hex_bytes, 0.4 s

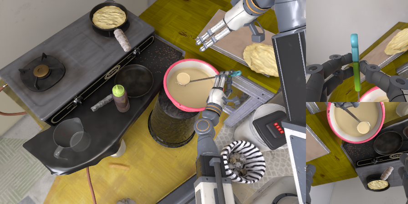R 218 423 434, -15 93 33, -84 5 -54, 126, tips 0 -75 146, 12 74 147, -12 74 147. L 310 608 402, 48 -5 88, 60 74 -29, 4, tips 0 10 145, 12 -12 146, -12 -10 146. Camera 878, 2 90 43, 100 -2 0

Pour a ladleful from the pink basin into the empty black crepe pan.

80080080080080080000080080080080080080080080080078868B79D8087E180AFFF800800800800800800800800800
